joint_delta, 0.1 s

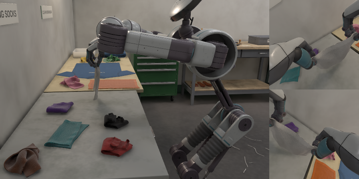R joints 87 83 -40 123 75 -75 35, 629 -421 1072, -1 0 -100, 100 5 -1, 0, tips 22 50 151, 30 71 154, 6 69 153. L joints 131 12 -88 110 64 -88 97, 630 -215 1072, -1 -10 -99, -100 7 0, 0, tips 22 -50 151, 29 -70 154, 6 -68 152. Torso joints 393. Base. Camera 586 1332 1394, -12 -95 -30, -99 12 1

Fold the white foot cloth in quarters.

Rt501508498i499493498m500498499 L501500501501501499500500t501492497i500507498m500500500 B500500500
